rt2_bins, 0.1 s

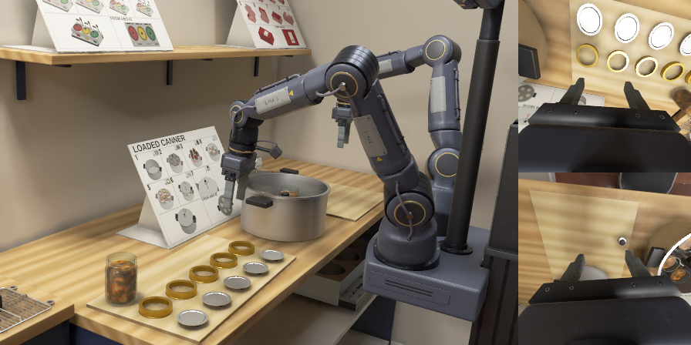R 431 -338 232, 0 0 -100, -17 99 0, 76. L 476 288 169, 9 1 -100, -15 99 0, 74. Base. Camera -241 1505 613, 46 -85 -25, -87 -49 7

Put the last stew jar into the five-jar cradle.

0 128 128 128 128 128 128 80 131 147 127 127 127 130 83 128 128 128
